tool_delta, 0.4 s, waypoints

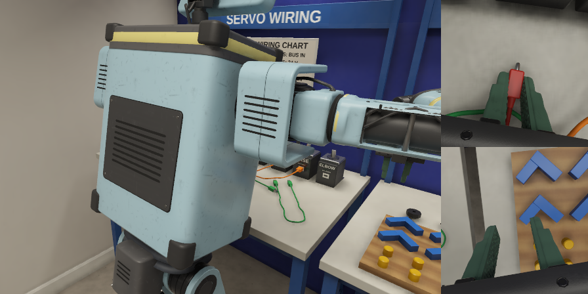R 491 344 748, 16 95 26, 85 1 -53, 36. L -40 550 1393, 37 87 34, 68 0 -73, 15. Base. Camera 566, 1 34 94, 100 -2 0

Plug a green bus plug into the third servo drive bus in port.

L518496450502500497485
